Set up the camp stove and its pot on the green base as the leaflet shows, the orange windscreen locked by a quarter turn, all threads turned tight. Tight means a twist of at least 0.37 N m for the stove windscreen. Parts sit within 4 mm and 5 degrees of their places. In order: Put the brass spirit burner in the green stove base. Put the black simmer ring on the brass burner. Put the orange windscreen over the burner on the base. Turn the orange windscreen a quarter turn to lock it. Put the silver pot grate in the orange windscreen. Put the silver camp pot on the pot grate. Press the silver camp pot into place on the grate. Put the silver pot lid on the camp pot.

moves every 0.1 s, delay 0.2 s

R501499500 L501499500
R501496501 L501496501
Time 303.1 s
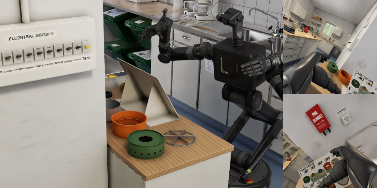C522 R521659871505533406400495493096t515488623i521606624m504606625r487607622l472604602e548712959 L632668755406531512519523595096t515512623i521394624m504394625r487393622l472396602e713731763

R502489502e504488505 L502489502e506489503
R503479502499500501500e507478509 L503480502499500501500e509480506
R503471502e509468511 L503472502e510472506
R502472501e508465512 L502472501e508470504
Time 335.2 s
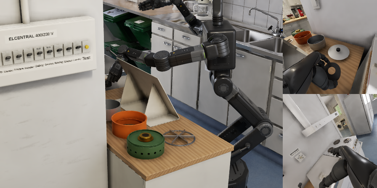C522 R513634976438533428423495564096t515488623i521606624m504606625r487607622l472604602e607678999 L453722859455589502505500600039t515491624i515417625m506456564r490459557l479460552e535681831

L498439502
L499439502
L498440498r500498499l500499500
L498442490499501500500
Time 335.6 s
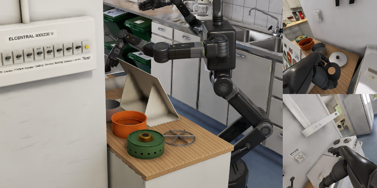C522 R513634976438533428423495564096t515488623i521606624m504606625r487607622l472604602e607678999 L452699860455589503506500600040t515491624i515417625m506455563r490458556l478459551e534669833

L496452475e501471489
L495467458
L496483445
L499494439501501500500
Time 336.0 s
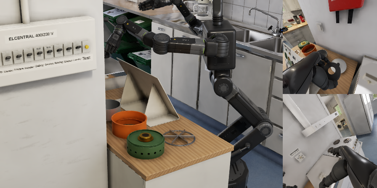C522 R514634976438533428423495564096t515488623i521606624m504606625r487607622l472604602e607678999 L450680852455589502507501600040t515491624i515417625m506455562r490457556l478458551e534658829

L505501440
L512505442e511510446
L518507444e516511445
L521509444e520512446
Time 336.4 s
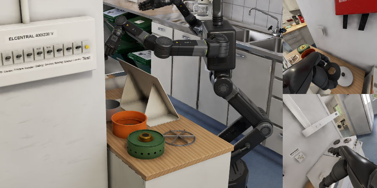C522 R513634976438533428423495564096t515488623i521606624m504606625r487607622l472604602e607678999 L452680825455589503508500600040t515491624i515417625m506455562r490457556l478458551e537661808

L523510445e523511449
L524510445500501500500
L524510444
L524510445
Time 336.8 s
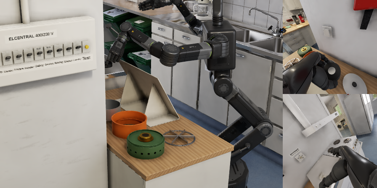C522 R513634976438533428423495564096t515488623i521606624m504606625r487607622l472604602e607678999 L460683806455589503508500600040t515491624i515417625m506455562r490457556l478458551e546666787

L524511445
L524510445
L523510445e538502465
L524510445
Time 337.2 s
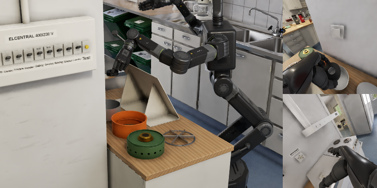C522 R513634975439533428423495564096t515488623i521606624m504606625r487607622l472604602e607678999 L470688785455589504509500600040t515491624i515417625m506455562r490457556l478458551e559670771

L524510446500501500500
L524510446
L523510445
L523510445
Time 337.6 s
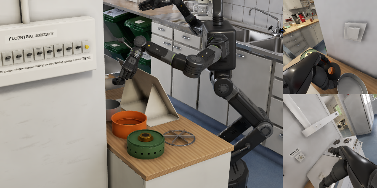C522 R514634975438533428423495564096t515488623i521606624m504606625r487607622l472604602e607678999 L479692763455589504509500600040t515491624i515417625m506455562r490457556l478458551e575670759

L523510446
L524510447500501500500
L524510447
L524510446
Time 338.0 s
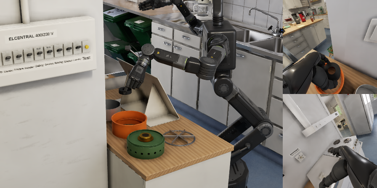C522 R514634975438533428423495564096t515488623i521606624m504606625r487607622l472604602e607678999 L488697741455589505510500599040t515491624i515417625m506455562r490457556l478458551e590669753

L523510446
L523510446
L523510446
L523510446
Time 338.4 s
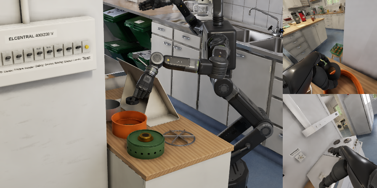C522 R514634975438533429423495564096t515488623i521606624m504606625r487607622l472604602e607678999 L498701719455589505511500599040t515491624i515417625m506455562r490457556l478458551e601667750

L523512447500501500500
L522515449
L519523454
L515533465499500500500
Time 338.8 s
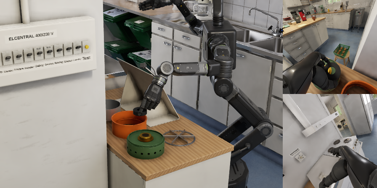C522 R514633975438533429423495564096t515488623i521606624m504606625r487607622l472604602e607678999 L507707698455589506512499599040t515491624i515417625m506455562r490457556l478458551e606666749

L509537478
L504531490
L500520498
L500510501
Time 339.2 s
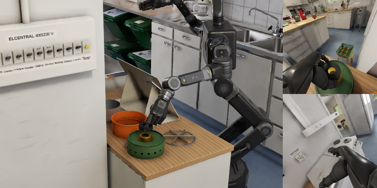C522 R514633975438533429423495564096t515488623i521606624m504606625r487607622l472604602e607678999 L512720687455589506512500599040t515491624i515417625m506455562r490457556l478458551e604668749

L500504502
hold
hold
hold
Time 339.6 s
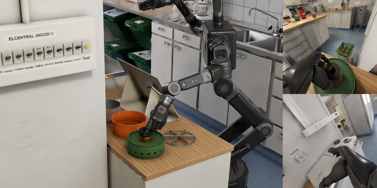C522 R514633975438533429423495564096t515488623i521606624m504606625r487607622l472604602e607678999 L512723687455589505512500599040t515491624i515417625m506455562r490457556l478458551e604668749

hold
hold
L498498502
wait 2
L500499501
hold
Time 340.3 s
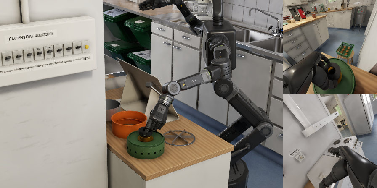C522 R514633975438533429423495564096t515488623i521606624m504606625r487607622l472604602e607678999 L511723688455589505512500599040t515491624i515417625m506455562r490457556l478458551e604669749

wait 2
L500502501
L500504500
L500506500
L500505500
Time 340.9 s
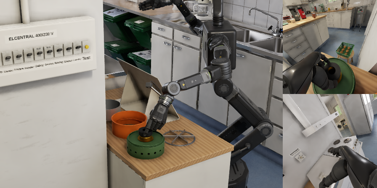C522 R514633975438533429423495564096t515488623i521606624m504606625r487607622l472604602e607678999 L511724688455589505512500599040t515491624i515417625m506455562r490457556l478458551e603669749

L501505501501500500500
L501505501
L500505500
L500505500
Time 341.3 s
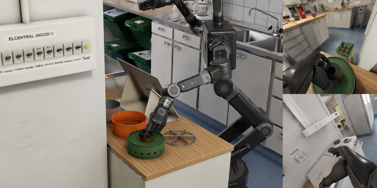C522 R514633975438533429423495564096t515488623i521606624m504606625r487607622l472604602e607678999 L512727688455589506512499599040t515491624i515417625m506455562r490457556l478458551e603669750

L500505501
L500505501
L499505501
L500504501
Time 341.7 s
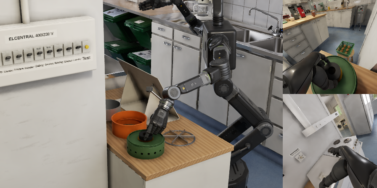C522 R514633975438533429423495564096t515488623i521606624m504606625r487607622l472604602e607678999 L512729688455589506512499599040t515491624i515417625m506455562r490457556l478458551e603670750

L500499501
hold
hold
hold
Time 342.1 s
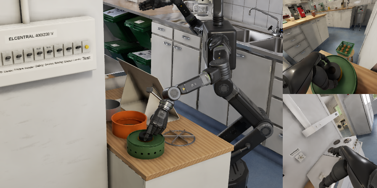C522 R514634975438533429423495564096t515488623i521606624m504606625r487607622l472604602e607678999 L512729688455589506512499599039t515490624i515417625m506455562r490457556l478458551e602670750

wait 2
Lt501487499i501513499
Lt500494500i500506500
L499500501t500501500i500499500
hold
Lt500501500i500499500
L500499500t500502500i500498500
Lt500503500i500497500
Lt500505500i500495500m500501505r500500503l500500502
L500498501t500503500m500502507r500502506l501502505
